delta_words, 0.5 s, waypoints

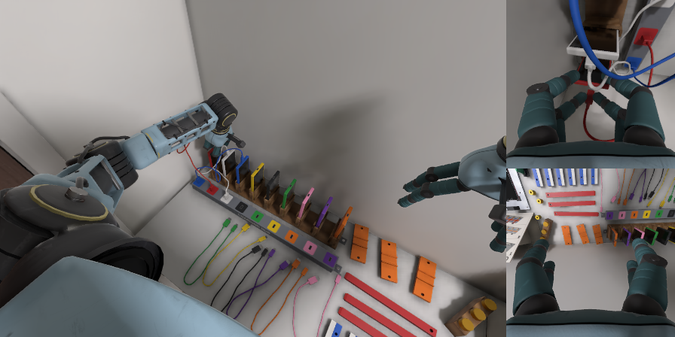R 319 345 188, 0 100 0, -82 0 57, 112, tips 19 -66 131, 19 66 131, -19 66 131, -19 -66 131. L -122 597 586, -17 93 33, -53 20 -83, 29, tips 19 22 131, 19 -22 131, -19 -13 130, -19 11 130. Base. Camera 772, 0 78 63, 100 0 0

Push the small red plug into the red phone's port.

R right 0 tipaway 0 L right 2 down 5 away 4 tipaway 0t500500500i500500500m500512495r500488495
